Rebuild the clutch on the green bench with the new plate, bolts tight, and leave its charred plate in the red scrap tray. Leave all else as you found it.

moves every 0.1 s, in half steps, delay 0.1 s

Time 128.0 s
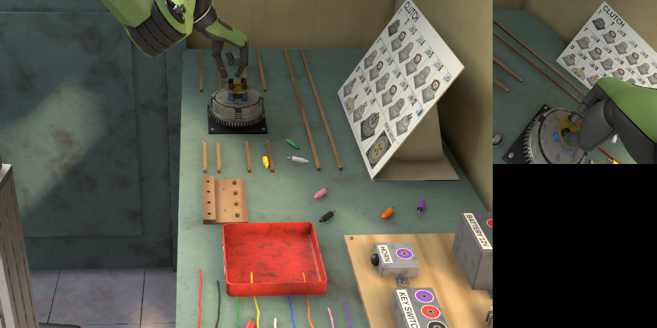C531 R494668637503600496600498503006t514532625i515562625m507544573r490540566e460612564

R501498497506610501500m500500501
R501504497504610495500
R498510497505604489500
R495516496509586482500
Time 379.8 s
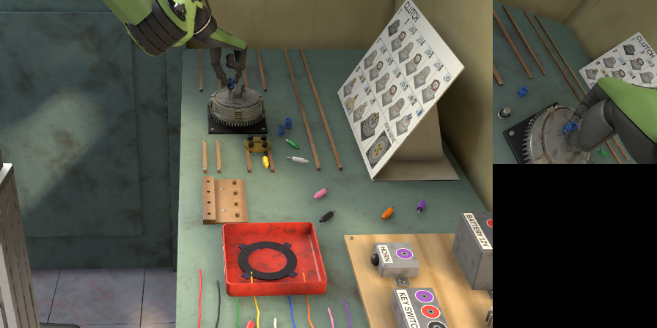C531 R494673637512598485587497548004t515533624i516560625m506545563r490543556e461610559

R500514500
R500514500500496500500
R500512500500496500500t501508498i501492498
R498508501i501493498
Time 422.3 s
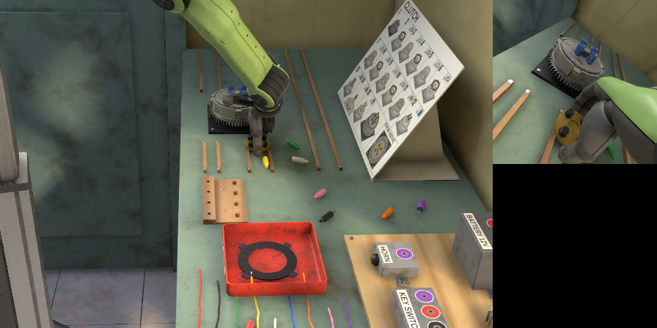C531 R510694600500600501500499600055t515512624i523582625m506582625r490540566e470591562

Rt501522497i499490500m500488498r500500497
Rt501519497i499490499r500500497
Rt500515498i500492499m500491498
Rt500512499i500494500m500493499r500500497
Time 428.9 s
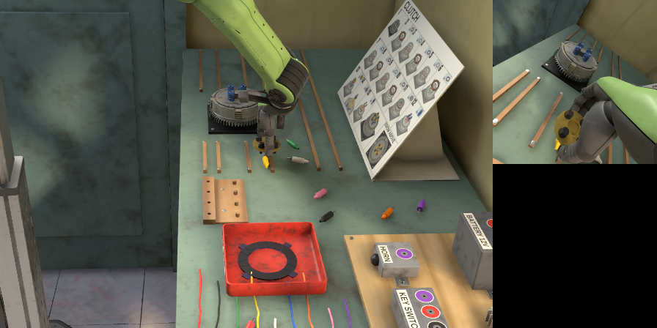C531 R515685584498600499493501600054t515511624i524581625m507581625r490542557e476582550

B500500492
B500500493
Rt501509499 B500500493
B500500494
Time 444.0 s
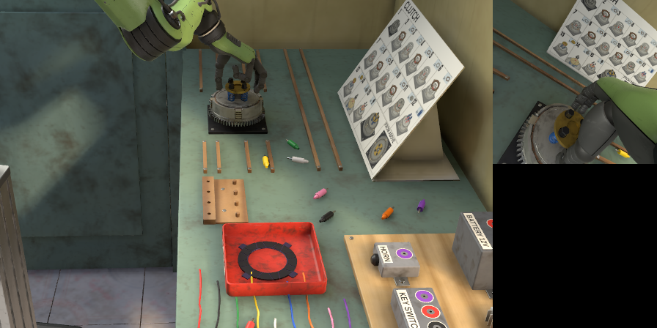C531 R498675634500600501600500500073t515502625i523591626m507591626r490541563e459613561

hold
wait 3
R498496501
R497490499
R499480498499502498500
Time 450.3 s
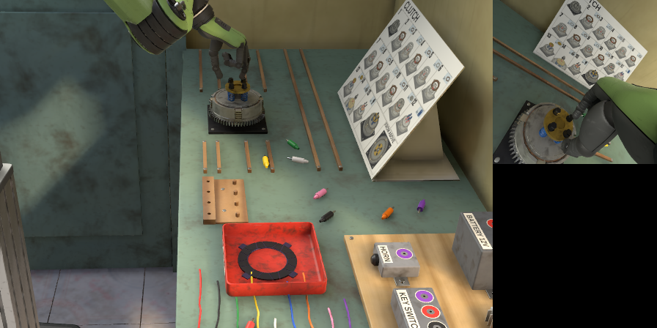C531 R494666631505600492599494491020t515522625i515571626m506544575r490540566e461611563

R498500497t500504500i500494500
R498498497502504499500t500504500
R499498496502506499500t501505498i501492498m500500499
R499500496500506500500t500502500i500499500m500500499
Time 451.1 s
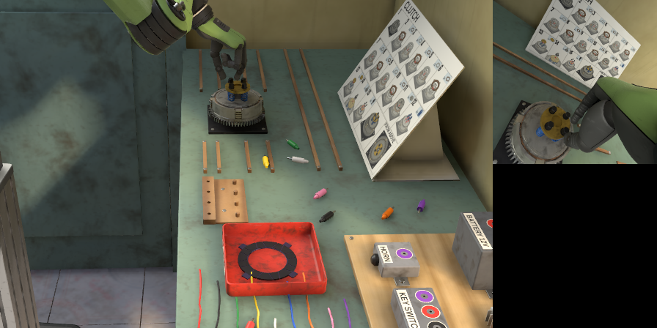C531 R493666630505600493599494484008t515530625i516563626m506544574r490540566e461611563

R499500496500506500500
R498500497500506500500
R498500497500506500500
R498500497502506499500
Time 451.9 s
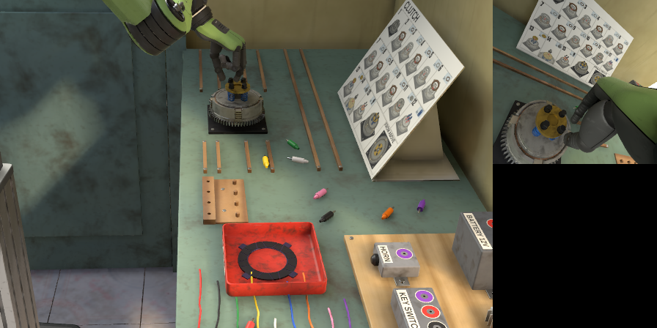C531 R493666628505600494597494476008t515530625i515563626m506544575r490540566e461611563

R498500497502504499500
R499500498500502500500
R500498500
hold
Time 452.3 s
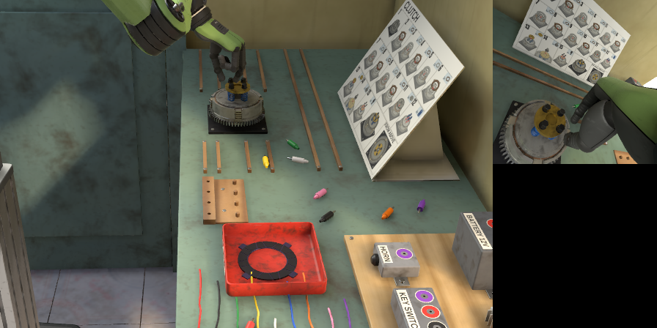C531 R493666627505600494596493473008t515530625i515563626m506544575r490540566e460611563

hold
R501500502497488499500
R502500503494472502500
R500500507491454501500
R500500510488438501500
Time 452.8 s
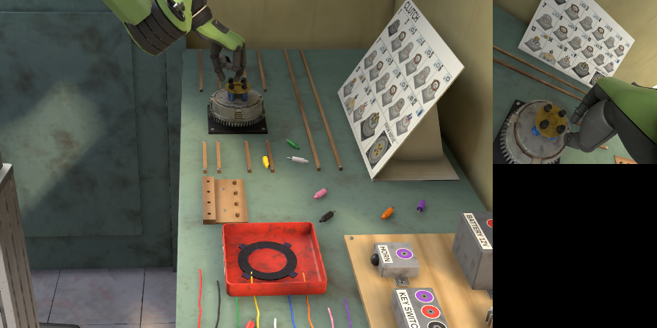C531 R493666628505600492598493482008t515530625i515563626m506544575r490540566e461611562

R499500513486422497500
R497502517483408493500
R497502517480402489500
R494502516480402485500
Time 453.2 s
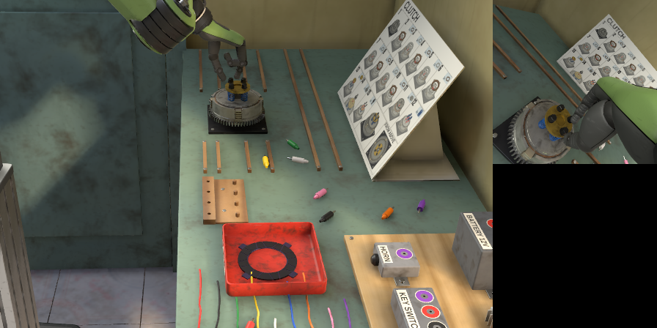C531 R493666630513598487593493535008t515530625i515563626m506544575r490540566e465606554

R494502516482402481500
R493504515485402479500
R494504512486402476500
R495506511488402472500
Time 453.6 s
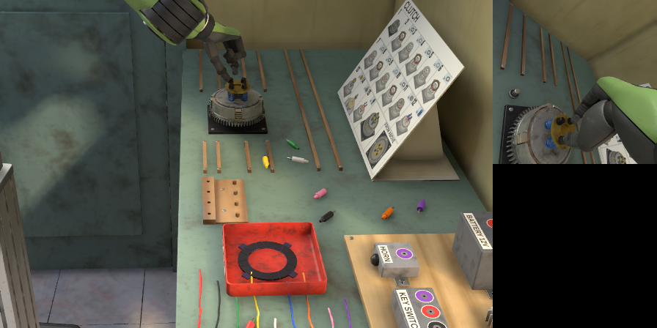C531 R493666634535593490547492588008t515530625i515563626m506544575r490540566e471598546

R495508511490404468500
R496512508494414467500
R498516504500442478500
R499520503502474489500
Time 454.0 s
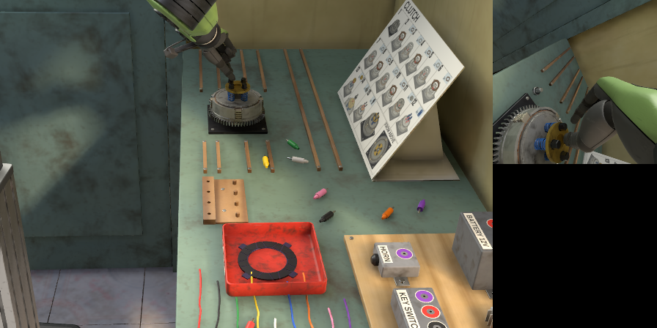C531 R493668636554583514480497598008t515530625i515563626m506544575r490540566e475591543

R498518501
R498512501502498499500
R500506500
hold
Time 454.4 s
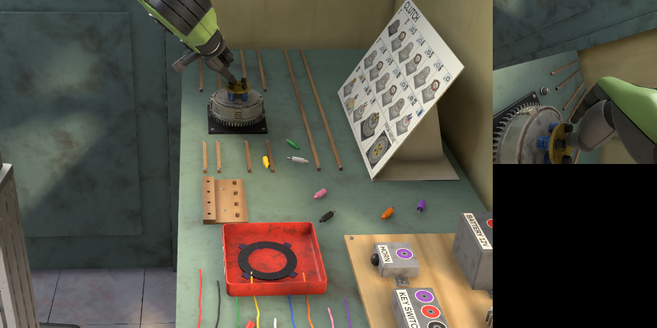C531 R493671637556580521468497595007t514531625i515563626m506544575r490540566e473594542

hold
hold
R500502500500502500500t501503499i500496499
Rt502513497i502486496m500500498r500501499
R498502501501502502500t503522492i504477491m500500497r500500497
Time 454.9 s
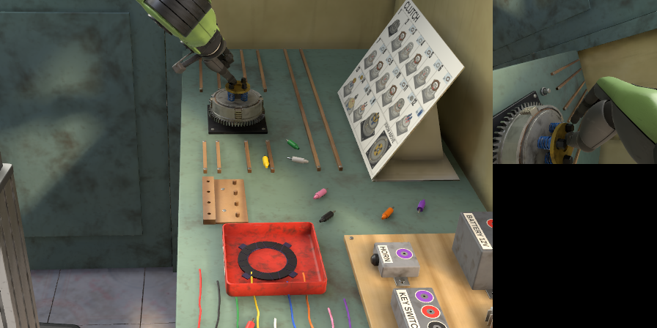C531 R493671637556580521468497595006t514532624i515563626m506544575r490540566e473594542

R498500501501504502500t504527488i505474487m500500497r500500497
R498498501501512504500t503519492i503482492m500500497r500500497
R499498503498522508500m500500497r500500497
R499498506500542514500t503519492m500500497
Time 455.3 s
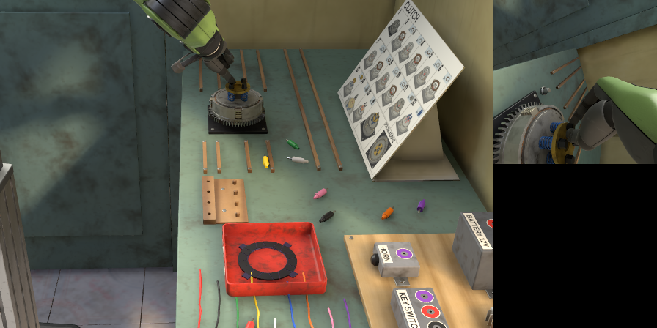C531 R493672637555581519472497596000t515537623i517557624m506544571r490540562e472595542

R500496507499564520500t503518493i502483493m500500497r500501497
R503496508501584526500t503516494i502485494m500500497
R506496508505598528500t503515494i503486494m500500497r500501497
R509496506512606531500t503514495i503487495m500500497
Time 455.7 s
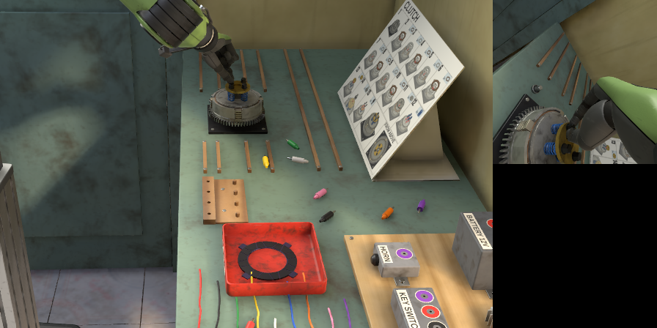C531 R493672637547588497514496599000t514537623i516557624m506544567r490541559e468601546

R509496503518608529500t503513495i502488495m500500497r500501498
R510496500525606526500
R508496497529606521500m500501498r500501499
R507496495529606517500t504514495i502487495r500501499
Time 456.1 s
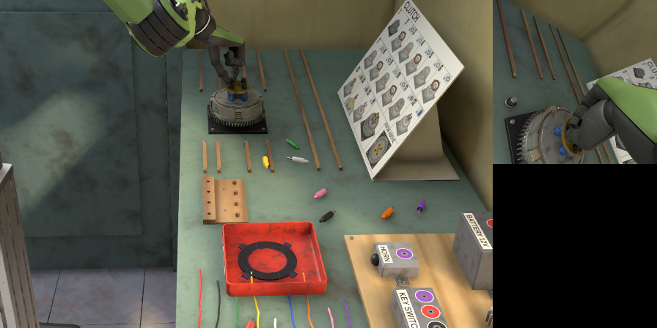C531 R494671637517597483579496561000t514537623i517557624m507544564r490542556e462609557

R505498497525608512500t504516494i502485494
R504498495522608507500t503518493i502484493
R502498496517608503500i502483493
R501498497510608498500t504518493
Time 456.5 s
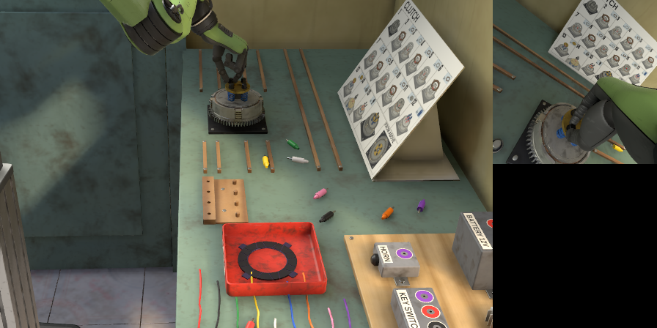C531 R494671637500600497599500488000t515537623i516557624m507545563r490543556e458613568

R499498498507606495500
R499498498506600488500
R496498498507588483500
R496500498509568482500
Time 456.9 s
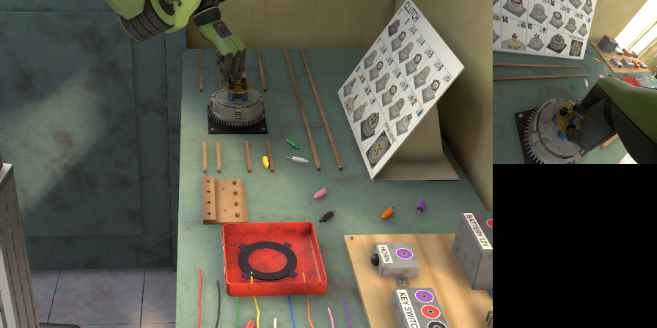C531 R494671637505600503558499419000t515537623i516557624m507545563r490543556e453613588

R496500498507546483500t503516494i503485494
R499498498505524489500
hold
Rt503515495
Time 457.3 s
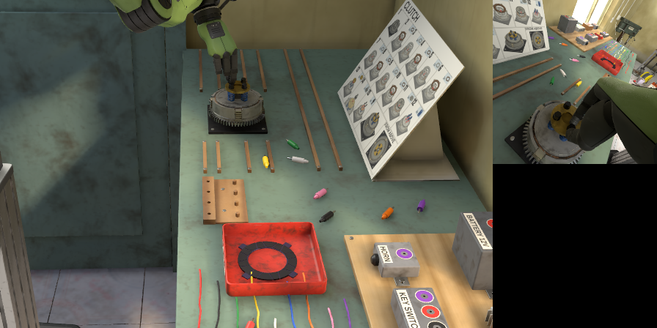C531 R493671637516599504533499406000t515537623i517557624m507545563r490543556e451612592

Ri502486495
Rt502511496i501489496
Rt501504499i500497499
R502498499498494501500t500499500i500501500
R502492499494478509500i500501500
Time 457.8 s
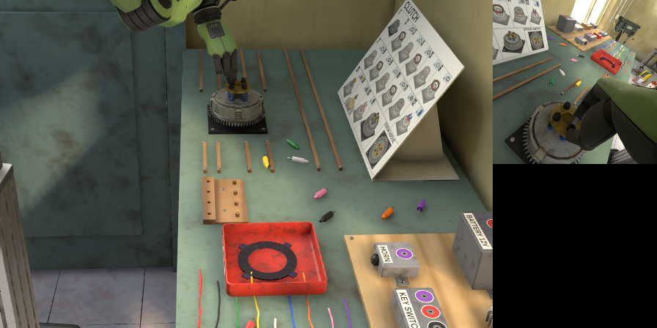C531 R493671637516599504533499406000t515536624i517558625m507545563r490543556e451612592

R504484499490456517500
R506482498490428517500
R508484497491404516500
R508490494488392511500t500498500i499502500m500499505r500498504
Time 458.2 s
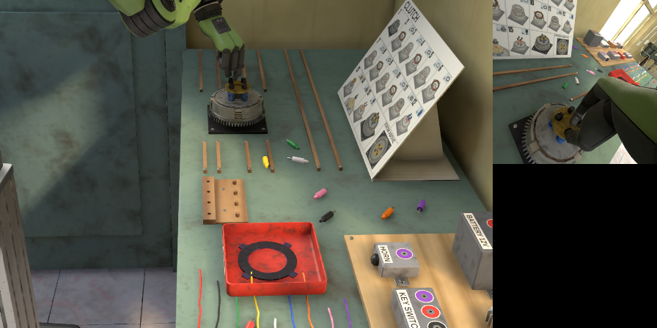C531 R494669637504600502566498425001t515535623i517558625m507545563r490543556e454613586

R510494493485390506500t500497501i499503501m500499504r500499505
R512500492478390500500m500499507r500499505
R511502495473392497500r500499506
R511502495468392493500t500499500i499501500m500501504r500499505
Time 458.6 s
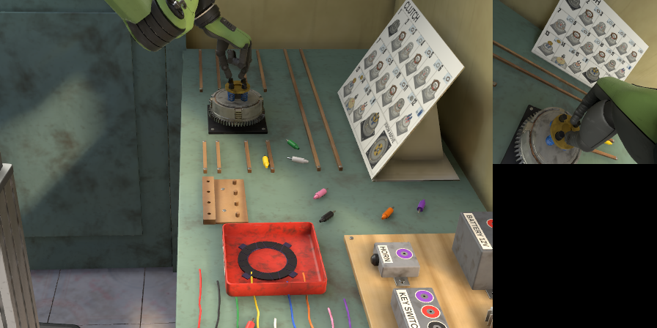C531 R497668635503600491600496494005t515532624i516561626m507543569r490542561e460612569

R509502492465392488500m500501503r500499504
R506502488469394483500
R505502487475392478500m499500502
R505502487482392478500
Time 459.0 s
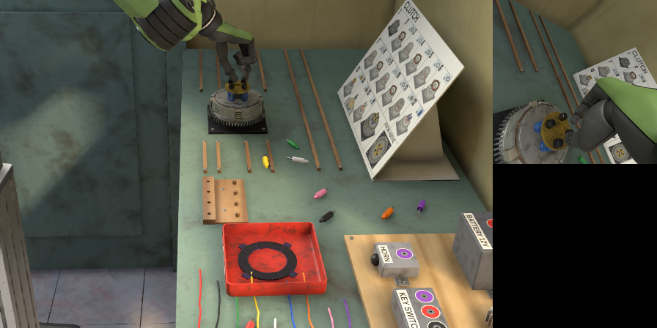C531 R499668632526594479575494566006t515532624i515562626m507544572r490540566e466606555

R504504485486392480500m500500501
R503510486487392482500m500499501
R501516487490396482500
R500518490496412488500
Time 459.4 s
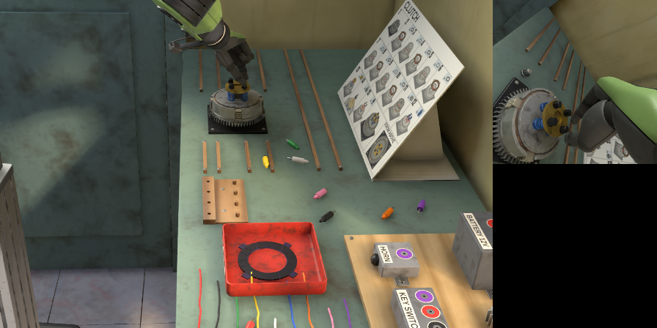C531 R501669630550587500505497600006t515532624i515562626m506544574r490540566e476590544

R500518493503436491500
R499510496505466497500
R499504498503488501500
hold
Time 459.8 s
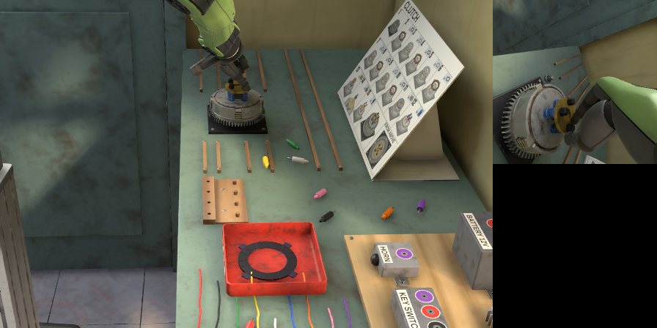C531 R501671630550584520467497594006t515532624i515562626m506543574r490540566e479584542

hold
R499498503500502500500t500503500i500496500
R499498503500504500500t501507498i501492498
R499498503498512501500t500502500i500497500
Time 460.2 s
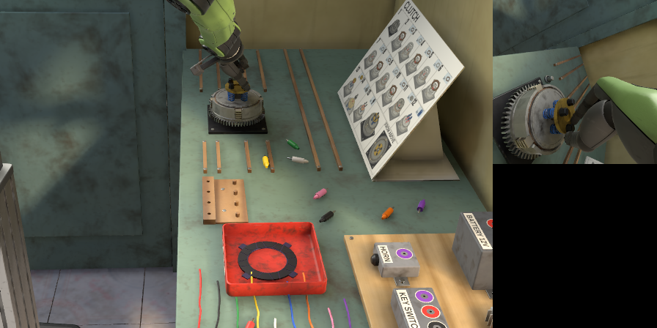C531 R501671630551584520468497595002t515534624i516559625m506543574r490540566e479584542

R498500504497524502500t501507498i501492498m500500499
R499500506497544507500t501514496i502486495m500500497r500500497
R500498507501566512500t502517494i503483493
R503498508504586517500t502514496i502487495m500500497r500500497
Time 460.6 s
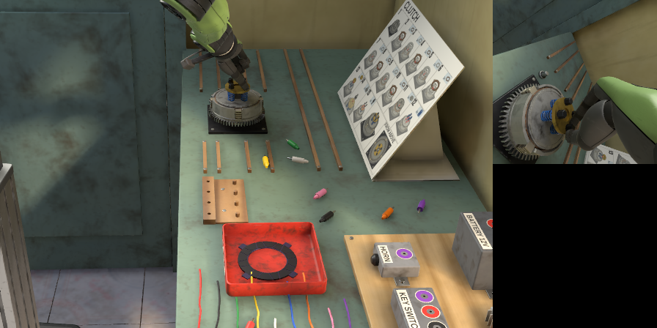C531 R502671630551586507490498599000t515536624i516557625m506543572r490540564e478587542

R503498508507600517500t502512496i502489496m500500497r500500497
R505496507510606518500t502510497i502491497m500500497
R506498505513606518500t501508498i501492498m500500497r500500497
R509498503514606517500t502506499i501494498m500500497r500501497
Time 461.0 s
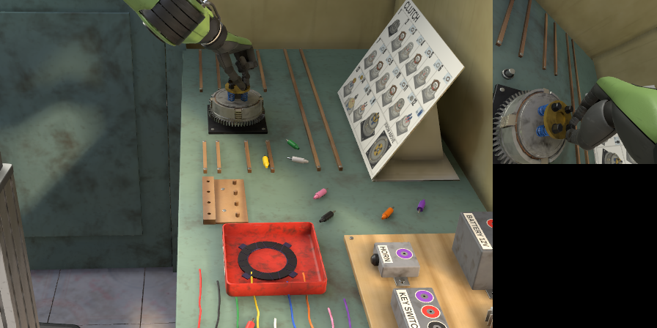C531 R502671630534592481557496582000t514536624i516557625m506544569r490540561e470600548

R507496500517608515500t502504499i500495498m500500497
R508498497521608510500t502500500i500499500m500501498r500501499
R507498495525608505500t502499500i499500500m500500502r500500502
R504498492529608497500m500500504r500500504
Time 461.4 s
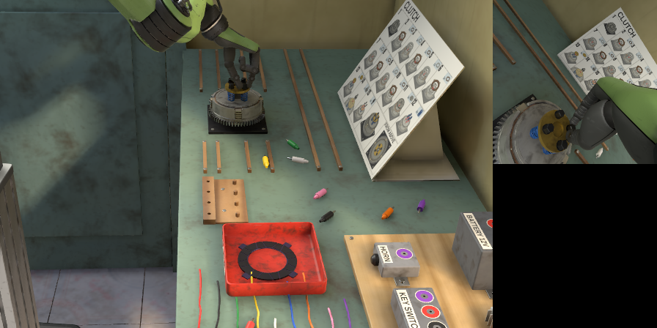C531 R502671630508597478598496519001t514535624i516558626m506544566r490541558e463609562

R502498492532608490500i500499499m500499505r500499505
R500500490535608483500t501500500m500500504
R497498492534604479500t500502500i501496499
R494498495532598476500t500505498i501493498m500501500
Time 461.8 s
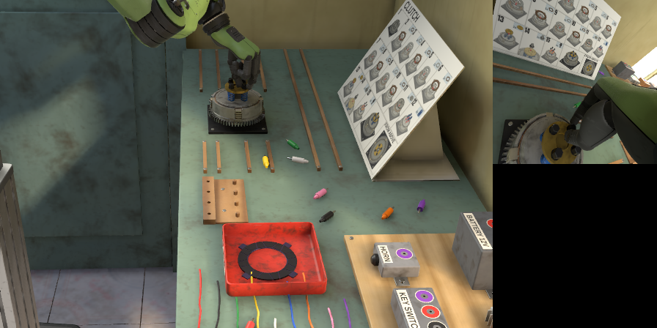C531 R502671630506600498583494444002t516534624i516559625m506543571r490540563e459612573

R495498496528588473500t501510497i502489497m500500497r500500497
R496500498520568479500t500508498i501491497
R496500498511546485500t501507498m500500497
R497498499506524491500t501506498i501493497m500500497r500501497
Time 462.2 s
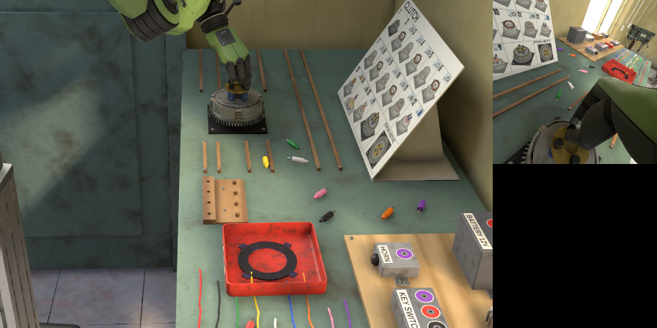C531 R502671630524597507539497408000t515536624i516557625m506544569r490540561e456613582

Rt501505498i501495498m500500497
Rt501504499i501496499m500500497
Rt501506498i501494498r500501499
Rt502509497i501492497r500501499
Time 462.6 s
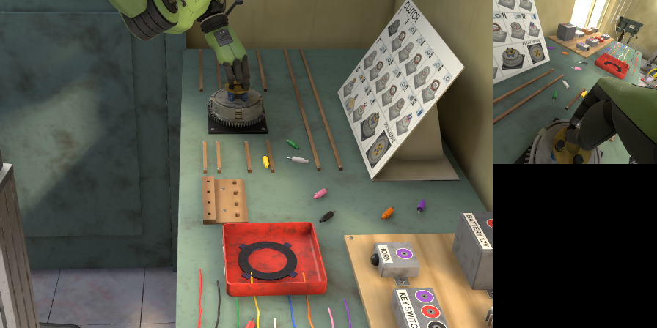C531 R501671630527596507533498406000t515536624i516557625m507544565r490542558e455613583

Rm500501498r500501498
Rt501504499i501496499m500500499r500500499
R500498500500498500500t500499500i500500501m500500501r500499501
R500494500496486505500t500498500i500502500
R502486499491468508500t500497500i500502500m500500501
R504482499483444517500t500498500
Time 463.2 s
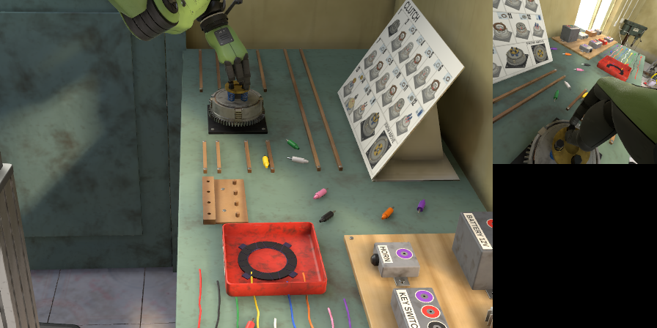C531 R501670630523597507543496410003t515534624i516559625m507544565r490541558e456613581

R508482504473418524500t500499500i500502500m500500501r500500501
R506486508468400527500i499502500m500498503r500499504
R502494513465394524500t500499501m500499504r500499505
R500500517466394518500i499501500r500499505
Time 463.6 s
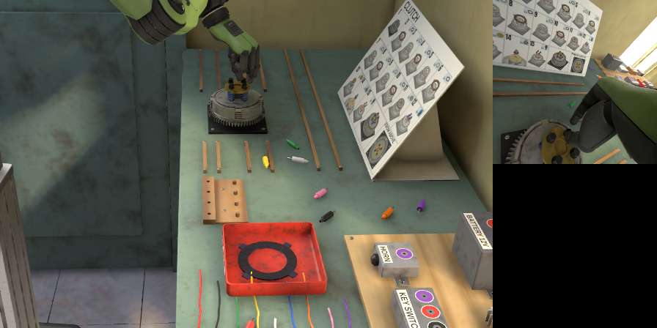C531 R502667631507600497585493447004t515533624i516561625m507543567r490541561e459611575

R498500518468392510500m500500502r500500504
R495500518471392503500m500500502
R494500519473392497500m500500502
R493502517474394491500m500500502r500500501
